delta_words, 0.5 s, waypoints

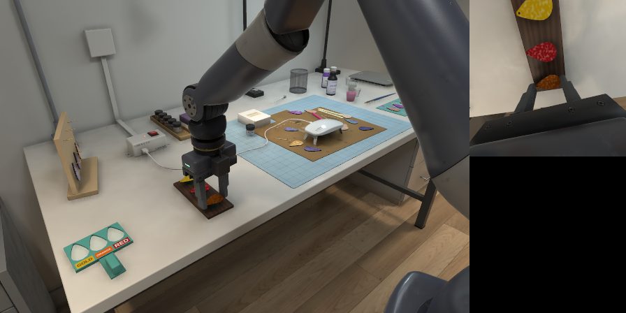R -62 410 553, 0 100 0, 73 0 69, 50. Base. Camera 1193, -2 49 87, 100 3 0

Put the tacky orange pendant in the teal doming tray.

R left 54 up 26 near 25 cw 22 close 2
